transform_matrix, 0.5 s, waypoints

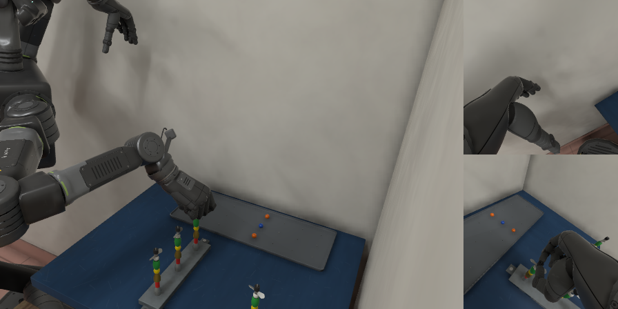R 336 -496 130, 17 15 -97, 68 -74 0, 0, tips 17 35 106, 19 57 108, 6 43 67, -10 41 60, -21 40 54. L 298 -96 469, 1 10 -99, -85 -52 -6, 96, tips 15 12 123, 21 -106 124, 4 -106 125, -13 -107 122, -28 -104 102. Base. Camera -30 -1172 693, 50 74 -45, 84 -54 6
right matrix: 0.718 0.676 0.167 0.336 0.658 -0.737 0.155 -0.496 0.228 -0.001 -0.974 0.130; gripper: 0.000; thumb: 0.017 0.035 0.106; index: 0.019 0.057 0.108; middle: 0.006 0.043 0.067; ring: -0.010 0.041 0.060; little: -0.021 0.040 0.054
left matrix: 0.525 -0.851 0.009 0.298 -0.847 -0.522 0.104 -0.096 -0.084 -0.062 -0.995 0.469; gripper: 0.096; thumb: 0.015 0.012 0.123; index: 0.021 -0.106 0.124; middle: 0.004 -0.106 0.125; ring: -0.013 -0.107 0.122; little: -0.028 -0.104 0.102
base: 0.000 0.000 0.000

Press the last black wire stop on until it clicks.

right matrix: 0.718 0.676 0.168 0.336 0.658 -0.737 0.154 -0.497 0.228 -0.001 -0.974 0.132; thumb: 0.018 0.037 0.105; index: 0.019 0.053 0.106; middle: 0.006 0.044 0.066; ring: -0.010 0.042 0.058
left matrix: 0.525 -0.851 0.006 0.298 -0.847 -0.521 0.102 -0.096 -0.084 -0.058 -0.995 0.469
